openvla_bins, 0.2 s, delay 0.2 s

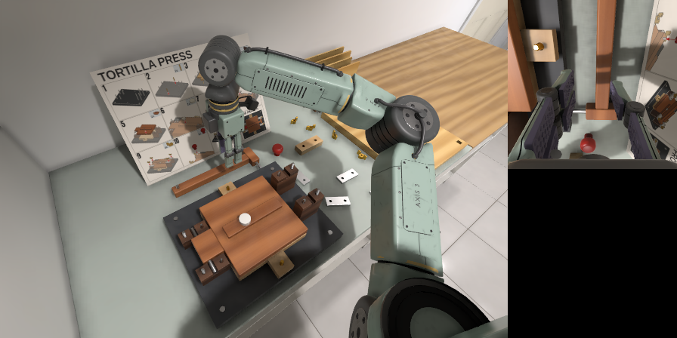R -68 -42 640, -3 64 77, -56 -65 52, 42. Base. Camera 1444, 3 -63 -78

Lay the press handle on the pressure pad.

127 130 133 128 128 128 89 128 128 128
